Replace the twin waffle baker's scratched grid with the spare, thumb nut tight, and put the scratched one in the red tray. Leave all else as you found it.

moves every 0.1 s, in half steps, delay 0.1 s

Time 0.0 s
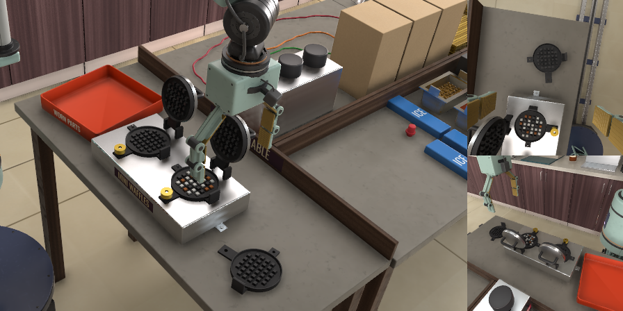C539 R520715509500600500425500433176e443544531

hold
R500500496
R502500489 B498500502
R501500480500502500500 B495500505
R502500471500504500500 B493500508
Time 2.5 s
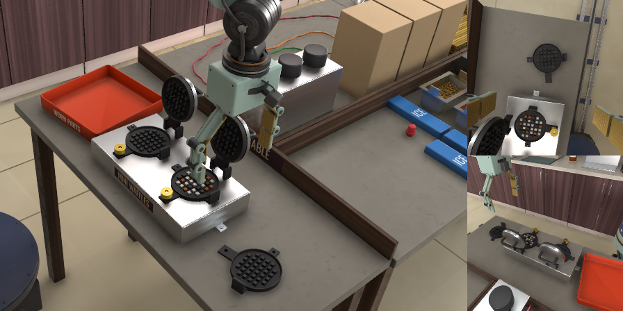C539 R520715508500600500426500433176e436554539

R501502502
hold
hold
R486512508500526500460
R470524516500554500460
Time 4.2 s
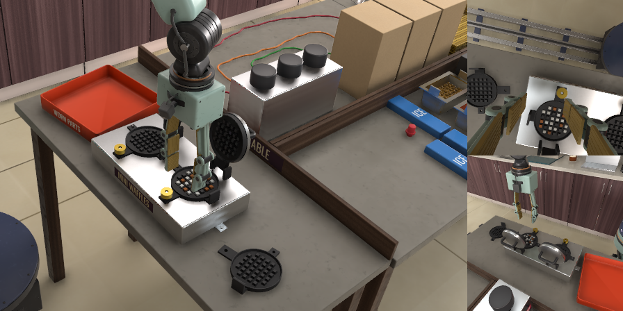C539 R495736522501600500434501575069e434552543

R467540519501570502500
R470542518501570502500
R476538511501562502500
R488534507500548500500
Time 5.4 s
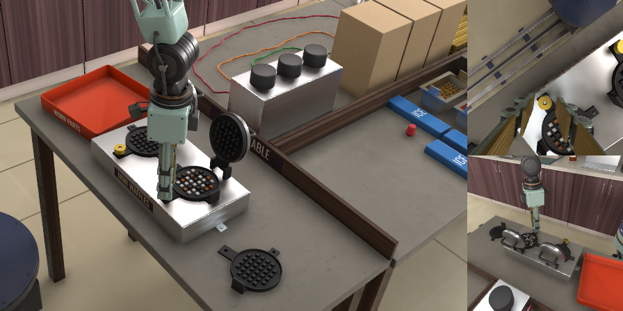C539 R486751527500600500505500600044e441558542

R500508500
hold
hold
R500500500500500500460
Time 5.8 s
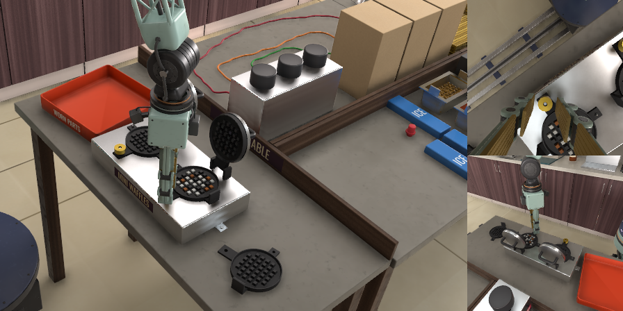C539 R486753527500600500505500600044e442560541

R500502500500500500460
R500500500500500500460
R500500500500500500469
hold
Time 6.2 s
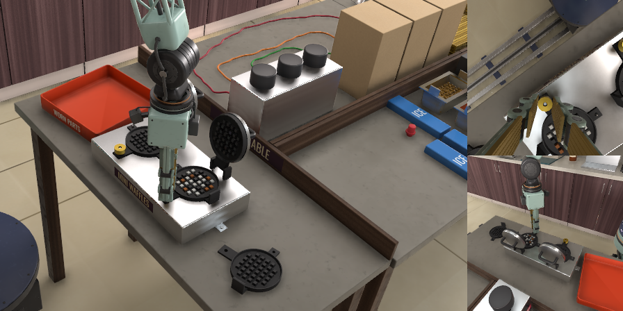C539 R486753527500600500505500600028e442560541

hold
hold
hold
R500500500500466500500
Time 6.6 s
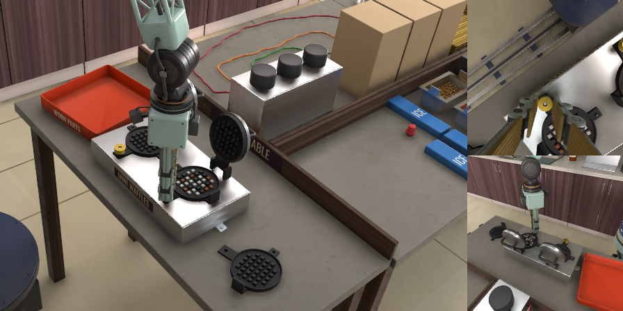C539 R486753527500600500505500600027e442560541

R500500500500432500500
R500500500500420500500
R500500500500420500500
R500500500500420500500
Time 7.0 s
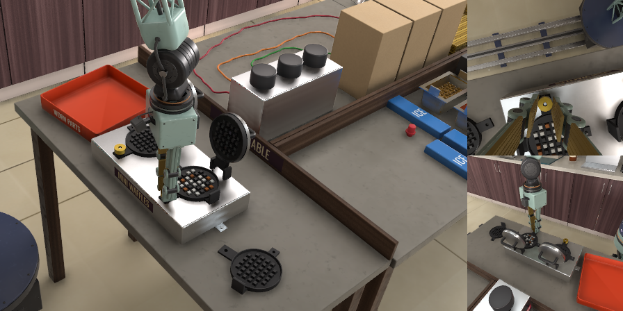C539 R486753527500600500458500591027e442560541

R500500500500420500500
R500500500500420500500
R500500500500420500500
R500500500500420500500
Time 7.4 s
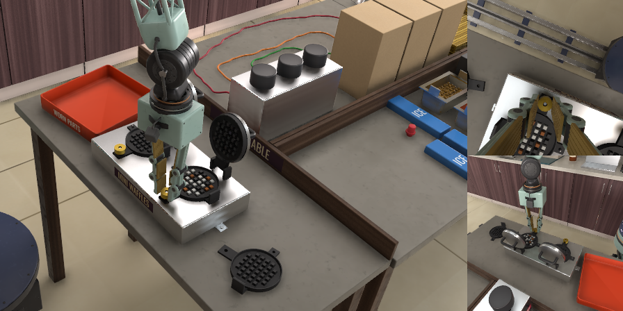C539 R486753527500600500413500550027e442560541

R500500500500420500500
R500500500500420500500
R500500500500420500500
R500500500500420500500
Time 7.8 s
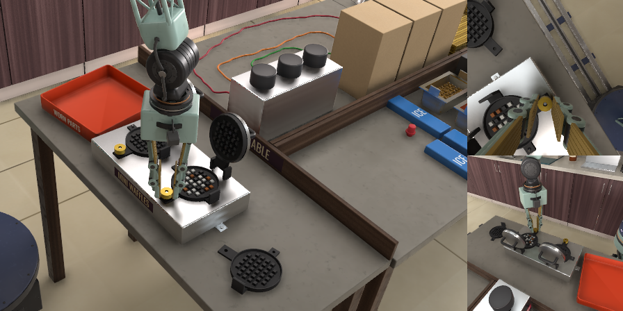C539 R486753527500600500400500491027e442560541

R500500500500420500500
R500500500500420500500
R500500500500420500500
R500500500500420500500
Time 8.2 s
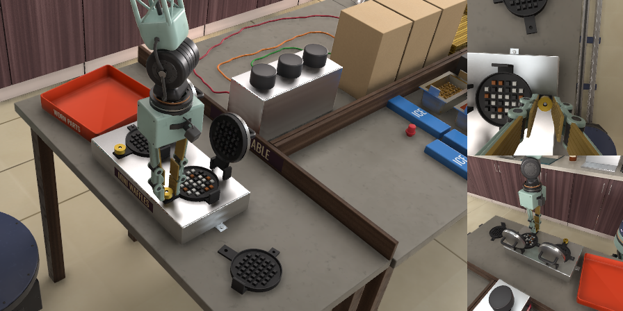C539 R486753527500600500424500435027e442560541

R500500500500420500500
R500500500500420500500
R500500500500420500500
R500500500500420500500
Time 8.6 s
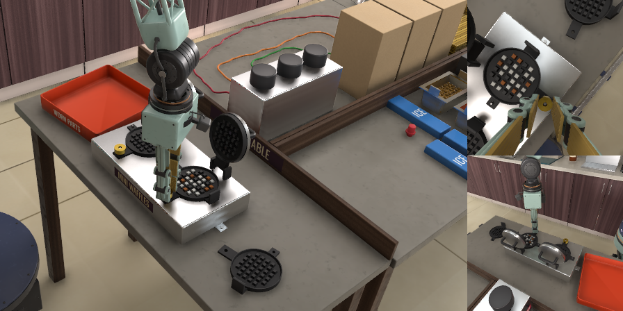C539 R486753527500600500475500403027e442560541

R501500502500420500500
R501500502500420500500
R500500500500420500500
R500500500500420500500
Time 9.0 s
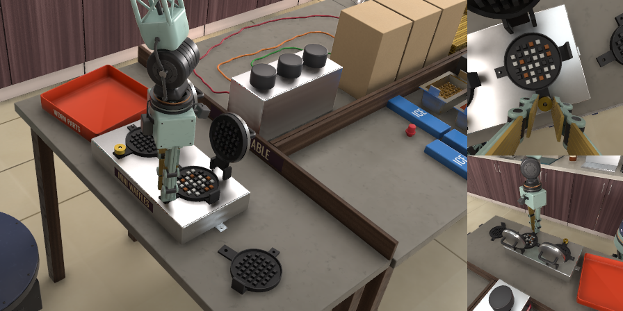C539 R486753527500600500535500406027e442560541

R501500502500420500500
R501500502500420500500
R501500502500420500500
R500500500500420500500
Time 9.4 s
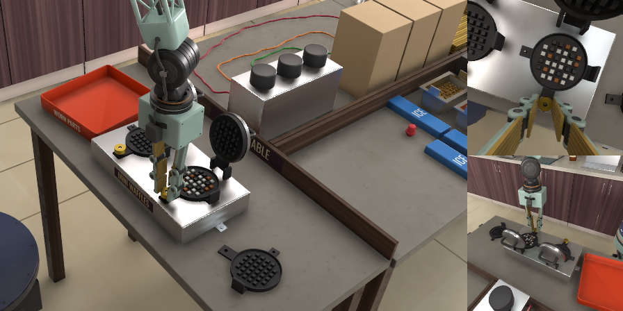C539 R486753527500600500583500444027e442560541

R501500502500420500500
R501500502500420500500
R501500502500420500500
R500500500500420500500
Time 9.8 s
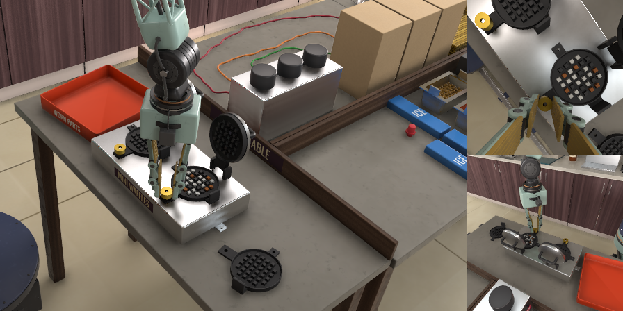C539 R486753527500600500600500502027e442560541

R501500502502420499500
R501500502500420500500
R501500502500420500500
R501500502502420499500
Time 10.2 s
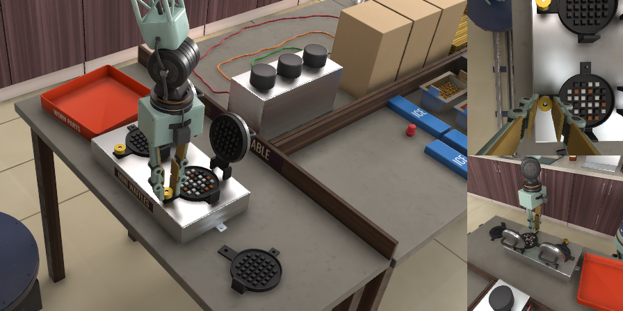C539 R486753527500600500580500559027e442560542

R500500500502432499510
R500500500500462500509
R501500502500488500500
hold
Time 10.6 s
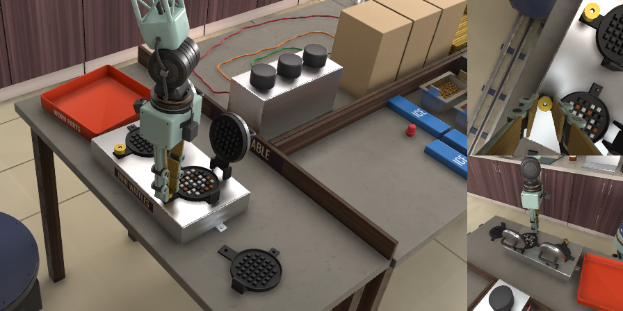C539 R486753527500600500550500586034e442560542

hold
hold
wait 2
R500500500500534500500
R500500500500568500500
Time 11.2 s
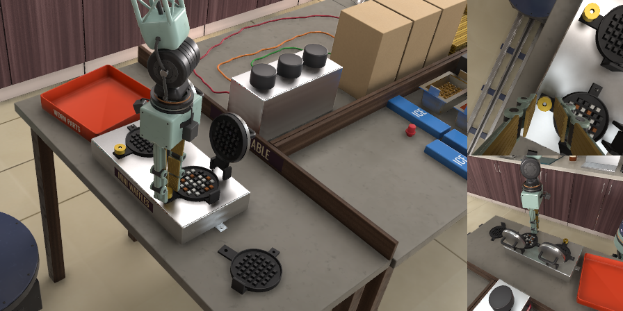C539 R486753527500600500551500586037e442560542

R500500500500580500500
R499500498500582500500
R500500500500580500500
R500500500500580500500
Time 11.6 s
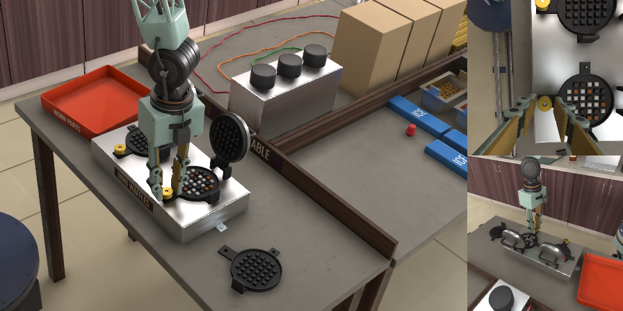C539 R486753527500600500589500546037e442560541

R500500500500580500500
R500500500500580500500
R500500500500580500500
R500500500500578500500
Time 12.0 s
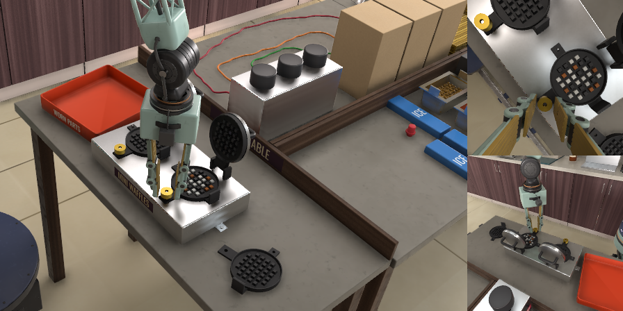C539 R486753527500600500599500486037e442560541

R500500500500580500500
R500500500500580500500
R500500500500580500500
R500500500500580500500
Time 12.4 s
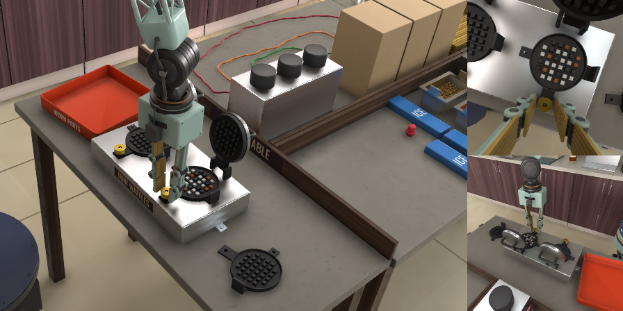C539 R486753527500600500573500432037e442560541

R500500500500580500500
R500500500500580500500
R500500500500580500500
R500500500500580500500
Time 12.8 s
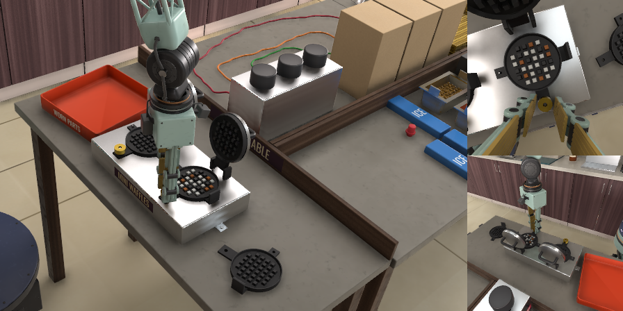C539 R486753527500600500520500402037e442560541

R500500500500580500500
R500500500500580500500
R500500500500580500500
R500500500500580500500
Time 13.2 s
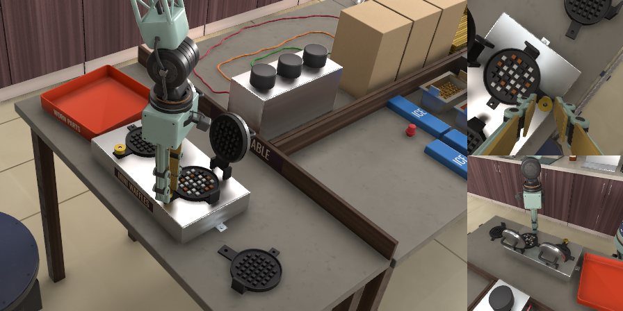C539 R486753527500600500460500408037e442560542

R500500500500578500500
R500500500500578500500
R500500500500580500500
R500500500500580500500
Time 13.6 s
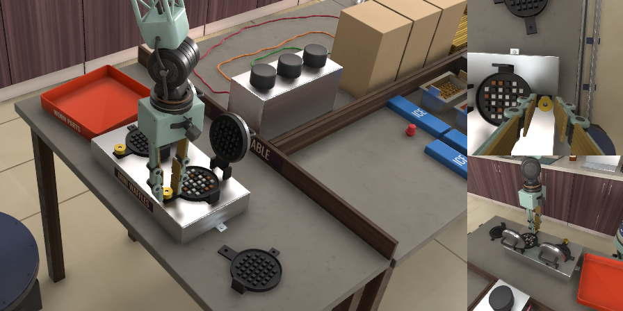C539 R486753527500600500415500448037e442560542

R500500500500580500500
R500500500500580500500
R500500500500580500500
R500500500500580500500
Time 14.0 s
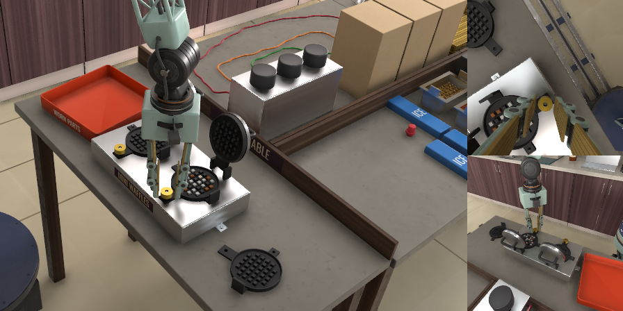C539 R486753527500600500400500507037e442560542

R500500500500580500500
R500500500500580500500
R500500500500580500500
R500500500500580500500
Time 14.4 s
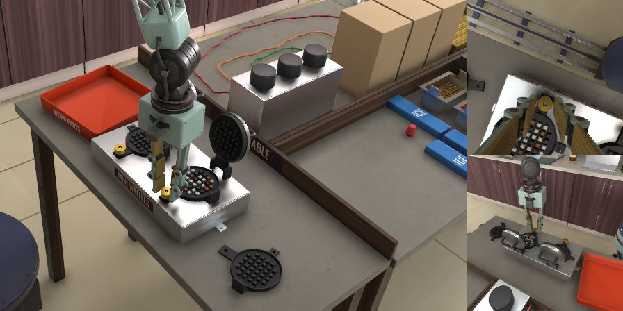C539 R486753527499600500422500563037e442560542

R500500500499580498500
R500500500499580498500
R500498500500580500500
R500500500500568500463
